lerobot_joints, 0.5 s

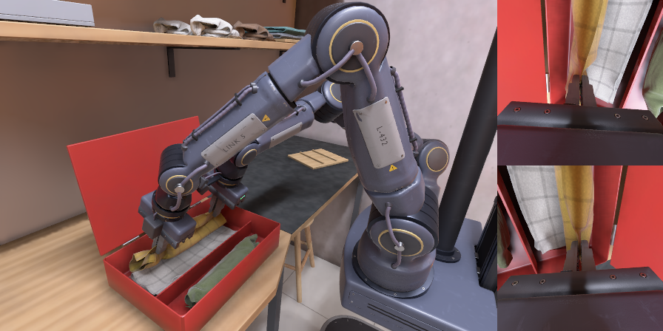R joints -42 75 30 54 -66 77 -12, 482 246 78, 40 -10 -91, 91 3 40, 4. L joints 7 21 -29 101 16 32 -137, 482 429 79, 41 -3 -91, -91 -1 -41, 2. Torso joints 442. Base. Camera 56 736 471, 51 -77 -38, -83 -56 2
{"right_j1.pos": -42.5, "right_j2.pos": 75.0, "right_j3.pos": 29.6, "right_j4.pos": 53.9, "right_j5.pos": -66.3, "right_j6.pos": 77.4, "right_j7.pos": -12.0, "right_grip.pos": 4, "left_j1.pos": 6.5, "left_j2.pos": 20.5, "left_j3.pos": -29.0, "left_j4.pos": 101.1, "left_j5.pos": 15.6, "left_j6.pos": 31.6, "left_j7.pos": -136.9, "left_grip.pos": 2, "t1.pos": 441.6, "forward.pos": 0.0, "left.pos": 0.0, "turn_left.pos": 0.0}

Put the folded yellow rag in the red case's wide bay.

{"right_j1.pos": -42.7, "right_j2.pos": 75.0, "right_j3.pos": 28.9, "right_j4.pos": 58.2, "right_j5.pos": -66.8, "right_j6.pos": 75.1, "right_j7.pos": -8.0, "right_grip.pos": 0, "left_j1.pos": 10.2, "left_j2.pos": 20.5, "left_j3.pos": -26.8, "left_j4.pos": 104.7, "left_j5.pos": 17.8, "left_j6.pos": 27.8, "left_j7.pos": -141.1, "left_grip.pos": 0, "t1.pos": 441.6, "forward.pos": 0.0, "left.pos": 0.1, "turn_left.pos": 0.0}
